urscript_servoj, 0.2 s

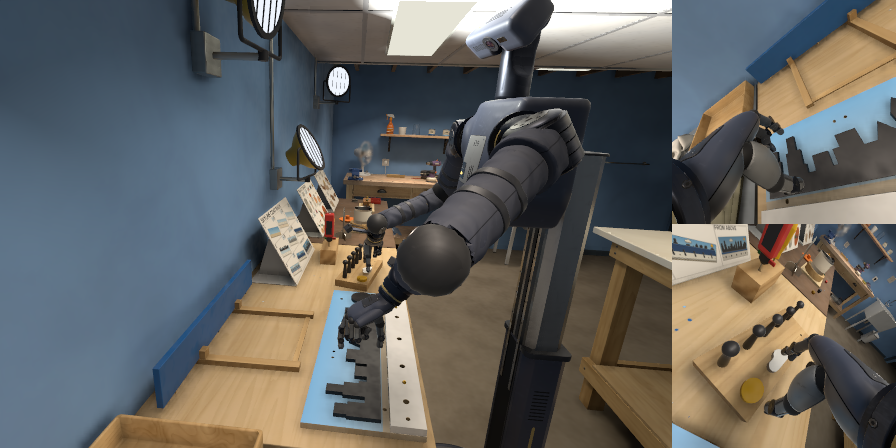R joints -5 52 -30 108 10 -95 124, 341 -428 87, 0 0 -100, 5 -100 0, 78, tips 15 2 125, 23 96 127, 6 93 125, -10 40 66, -22 39 59. L joints 58 43 -117 124 4 -82 117, 361 159 123, 0 0 -100, -98 -17 0, 52, tips 15 -1 125, 15 -92 126, 6 -44 74, -10 -40 66, -22 -39 60. Torso joints 930. Base. Camera 375 884 614, 7 -96 -27, -100 -8 4
servoj([-0.0955, 0.9068, -0.5247, 1.8836, 0.1691, -1.6529, 2.1611]) # right
rq_move(49) # right
set_thumb([0.015, 0.002, 0.125]) # right
set_index([0.023, 0.096, 0.127]) # right
set_middle([0.006, 0.093, 0.125]) # right
set_ring([-0.010, 0.040, 0.066]) # right
set_little([-0.022, 0.039, 0.059]) # right
servoj([1.0047, 0.7550, -2.0393, 2.1640, 0.0634, -1.4371, 2.0351]) # left
rq_move(118) # left
set_thumb([0.015, -0.001, 0.125]) # left
set_index([0.015, -0.092, 0.126]) # left
set_middle([0.006, -0.044, 0.074]) # left
set_ring([-0.010, -0.040, 0.066]) # left
set_little([-0.022, -0.039, 0.060]) # left
set_torso([0.930])
set_base([0.000, 0.000, 0.0000])

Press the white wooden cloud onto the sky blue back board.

servoj([-0.0906, 0.9011, -0.4389, 1.8019, 0.2455, -1.6993, 2.2246]) # right
rq_move(123) # right
set_thumb([0.016, 0.012, 0.125]) # right
set_index([0.023, 0.094, 0.127]) # right
set_middle([0.006, 0.089, 0.125]) # right
set_ring([-0.010, 0.040, 0.065]) # right
set_little([-0.021, 0.039, 0.058]) # right
servoj([1.0054, 0.7560, -2.0391, 2.1653, 0.0639, -1.4371, 2.0346]) # left
rq_move(120) # left
set_index([0.015, -0.093, 0.126]) # left
set_ring([-0.010, -0.041, 0.065]) # left
set_little([-0.021, -0.039, 0.060]) # left
set_base([0.000, 0.000, -0.0005])
